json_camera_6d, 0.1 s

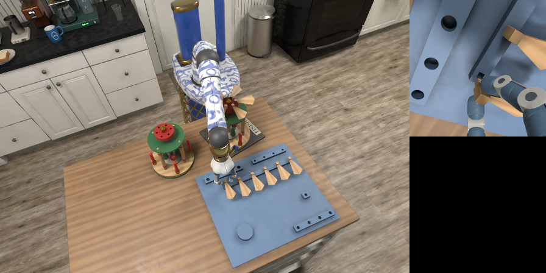R 82 182 1081, 13 71 70, 34 63 -70, 78, tips 0 -115 125, 12 5 148, -11 4 147. Base. Camera 1033, -8 -61 -79
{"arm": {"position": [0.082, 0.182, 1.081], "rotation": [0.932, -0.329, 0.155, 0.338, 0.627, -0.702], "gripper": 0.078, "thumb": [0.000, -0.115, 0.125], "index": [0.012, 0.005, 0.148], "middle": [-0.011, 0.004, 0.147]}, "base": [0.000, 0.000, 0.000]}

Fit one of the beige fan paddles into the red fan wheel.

{"arm": {"position": [0.076, 0.155, 1.049], "rotation": [0.977, -0.209, 0.040, 0.175, 0.688, -0.704], "gripper": 0.063, "thumb": [0.000, -0.115, 0.125], "index": [0.004, 0.003, 0.145], "middle": [-0.004, 0.002, 0.144]}, "base": [0.000, 0.000, 0.001]}
